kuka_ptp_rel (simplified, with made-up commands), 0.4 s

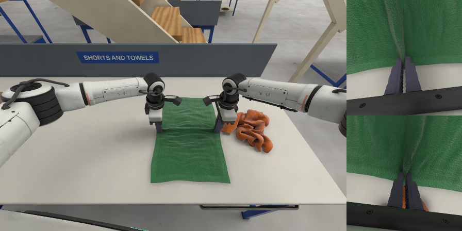R joints 84 17 -108 61 -86 70 -54, 562 -134 817, 0 -1 -100, 99 15 -1, 6. L joints 74 25 -91 76 -103 79 -29, 523 136 816, 0 0 -100, -99 -16 0, 6. Torso joints 394. Base. Head 9 49. Camera 146 12 1361, 65 10 -75, 15 -99 0

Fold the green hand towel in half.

R: PTP_REL {A1 3.76, A2 1.58, A3 1.25, A4 3.56, A5 1.06, A6 3.30, A7 1.60}
R: GRIP(6.9)
L: PTP_REL {A1 3.20, A2 1.21, A3 1.49, A4 3.20, A5 1.94, A6 3.75, A7 1.27}
L: GRIP(7.1)
